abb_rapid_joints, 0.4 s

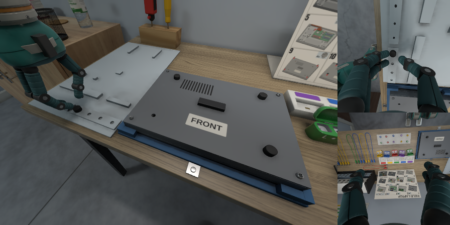R joints 150 92 -101 89 -61 115 119, 398 -388 485, 0 0 -100, 0 100 0, 126, tips 0 -75 146, 12 74 147, -12 74 147. L joints 82 93 -98 134 -106 59 63, 296 323 41, -4 0 -100, 100 0 -4, 19, tips 0 19 145, 12 -17 147, -12 -18 147. Torso joints 454. Base. Head 22 49. Camera 179 29 237, 61 24 -75, 37 -93 0
T_ROB_R: MoveAbsJ [149.8,92.2,-101.4,89.2,-60.9,115.0,119.3], vmax, fine, tool0;
T_ROB_R: g_MoveTo 126.1;
T_ROB_R: Set_thumb [0.0,-74.9,145.6];
T_ROB_R: Set_index [11.5,73.6,146.7];
T_ROB_R: Set_middle [-11.5,73.6,146.7];
T_ROB_L: MoveAbsJ [81.9,92.6,-98.2,134.4,-106.3,58.8,63.4], vmax, fine, tool0;
T_ROB_L: g_MoveTo 19.2;
T_ROB_L: Set_thumb [0.0,19.0,145.5];
T_ROB_L: Set_index [11.5,-17.2,147.1];
T_ROB_L: Set_middle [-11.5,-17.6,147.0];
Set_torso [453.9];
Set_base [0.0,0.0,0.0];
Set_head [21.7,48.8];

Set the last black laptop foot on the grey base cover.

T_ROB_L: MoveAbsJ [79.3,90.7,-98.8,133.0,-110.0,57.1,65.1], vmax, fine, tool0;
T_ROB_L: g_MoveTo 19.5;
T_ROB_L: Set_thumb [0.0,19.3,145.7];
T_ROB_L: Set_index [11.5,-17.1,147.1];
T_ROB_L: Set_middle [-11.5,-17.5,147.0];
